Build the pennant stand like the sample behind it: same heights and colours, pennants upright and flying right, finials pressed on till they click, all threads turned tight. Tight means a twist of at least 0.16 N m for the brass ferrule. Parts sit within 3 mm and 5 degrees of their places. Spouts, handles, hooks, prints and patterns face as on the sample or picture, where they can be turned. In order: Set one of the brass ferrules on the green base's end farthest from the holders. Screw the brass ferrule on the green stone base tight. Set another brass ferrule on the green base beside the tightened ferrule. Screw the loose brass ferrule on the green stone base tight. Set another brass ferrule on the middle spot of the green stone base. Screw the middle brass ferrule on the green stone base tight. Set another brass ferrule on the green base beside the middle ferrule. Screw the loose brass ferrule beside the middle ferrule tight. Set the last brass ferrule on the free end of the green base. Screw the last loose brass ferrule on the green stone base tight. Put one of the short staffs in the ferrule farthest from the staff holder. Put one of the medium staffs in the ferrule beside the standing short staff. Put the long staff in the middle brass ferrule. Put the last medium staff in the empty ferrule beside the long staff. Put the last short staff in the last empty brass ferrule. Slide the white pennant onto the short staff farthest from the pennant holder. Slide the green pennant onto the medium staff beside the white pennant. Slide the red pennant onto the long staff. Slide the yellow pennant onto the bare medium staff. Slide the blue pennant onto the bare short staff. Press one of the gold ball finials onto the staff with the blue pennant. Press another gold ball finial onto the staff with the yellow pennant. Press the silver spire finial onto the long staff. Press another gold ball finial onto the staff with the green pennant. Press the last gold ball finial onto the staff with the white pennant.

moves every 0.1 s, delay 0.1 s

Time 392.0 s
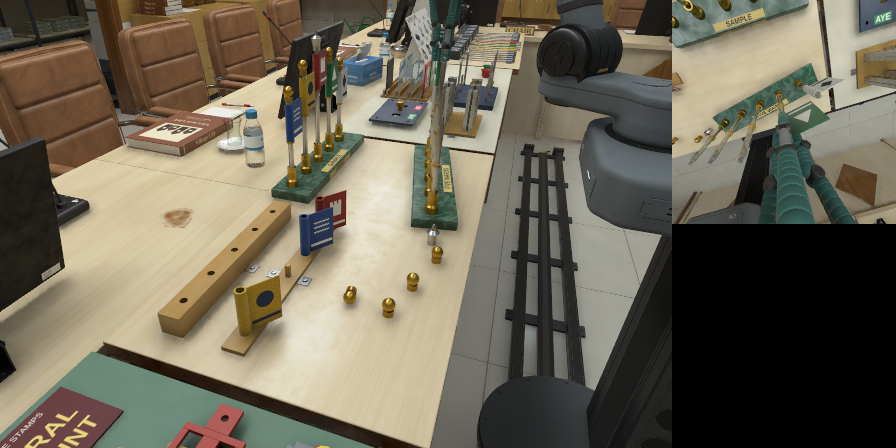C531 R565556538499600501491499600017e594473488

R500525500
R500519499
R500514499
R500510500
R500506500
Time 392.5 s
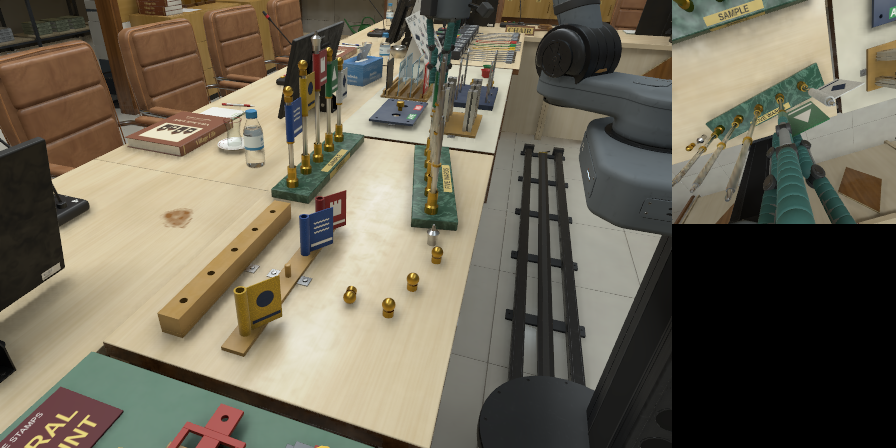C531 R565569538499600501491499600017e592474490

R500503500
hold
hold
R500500501
hold
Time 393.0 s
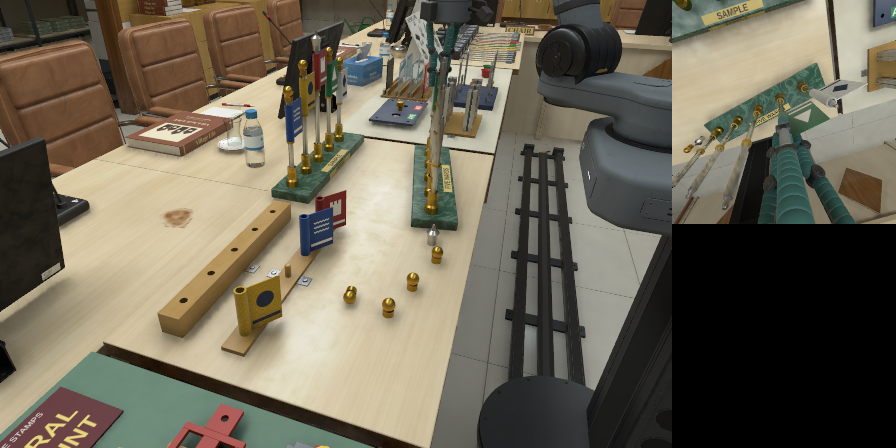C531 R565570538499600501491499600017e592474490

R500500500
hold
R500500500500500500512
hold
hold
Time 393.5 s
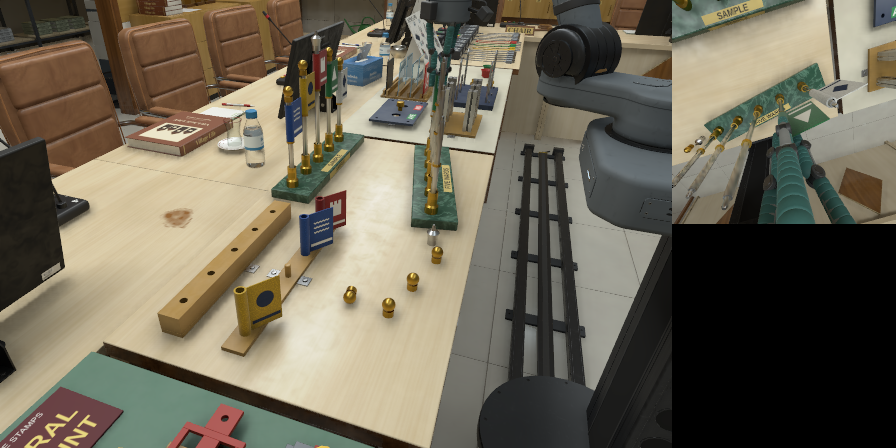C531 R565570538499600501491499600019e592474490

R500500500
hold
hold
hold
hold
